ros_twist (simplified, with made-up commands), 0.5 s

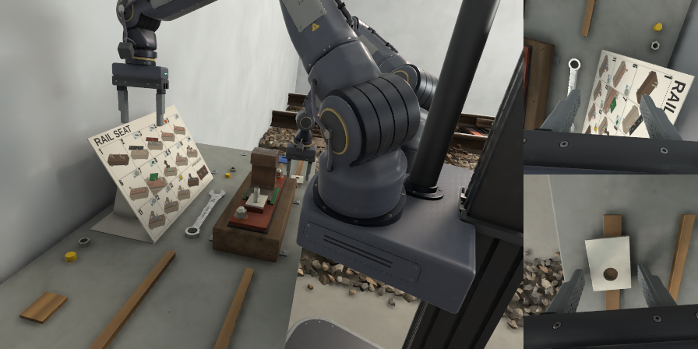R 402 -351 22, 0 1 -100, 91 42 0, 64. L 564 215 312, -7 12 -99, 86 50 0, 72. Base. Camera -42 660 514, 47 -78 -42, -84 -54 8

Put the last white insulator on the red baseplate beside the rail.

right_twist: {linear: {x: 0.001, y: 0.000, z: -0.003}, angular: {x: 0.00, y: -0.01, z: 0.00}}
right_gripper: {position: 0.024}
left_twist: {linear: {x: 0.000, y: 0.000, z: 0.000}, angular: {x: 0.00, y: 0.00, z: 0.00}}
left_gripper: {position: 0.072}
cmd_vel: {linear: {x: 0.000, y: 0.000}, angular: {z: 0.000}}
